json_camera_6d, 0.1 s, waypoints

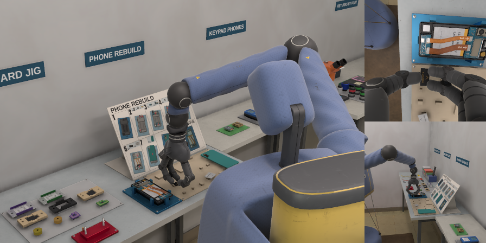R -19 225 1699, 0 92 40, -69 -30 67, 10, tips 0 -18 158, 15 14 160, -15 14 160. Base. Camera 935, 1 -92 -40
{"arm": {"position": [-0.019, 0.225, 1.699], "rotation": [-0.728, 0.273, -0.629, -0.686, -0.295, 0.665], "gripper": 0.010, "thumb": [0.000, -0.018, 0.158], "index": [0.015, 0.014, 0.160], "middle": [-0.015, 0.014, 0.160]}, "base": [0.000, 0.000, 0.000]}

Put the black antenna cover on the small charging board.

{"arm": {"position": [-0.038, 0.233, 1.682], "rotation": [-0.722, 0.271, -0.636, -0.692, -0.290, 0.661], "gripper": 0.006, "thumb": [0.000, -0.016, 0.157], "index": [0.015, 0.013, 0.159], "middle": [-0.015, 0.013, 0.159]}, "base": [0.000, 0.001, 0.000]}
